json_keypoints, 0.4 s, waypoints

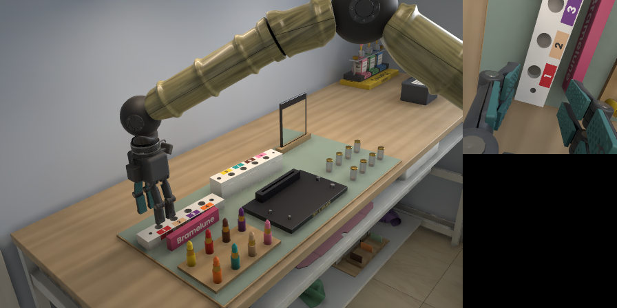R 830 187 954, -2 0 -100, -100 2 2, 57. Base. Camera 82 685 1519, 63 -64 -44, -73 -68 -5
{"arm": {"points": [831.5, 187.7, 1074.3, 868.0, 186.8, 953.8, 791.4, 188.0, 954.9]}, "base": [0.0, 0.0, 0.000]}

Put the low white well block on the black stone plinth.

{"arm": {"points": [832.7, 196.0, 1016.0, 871.2, 195.1, 896.1, 794.7, 198.3, 895.9]}, "base": [0.1, 0.0, 0.000]}
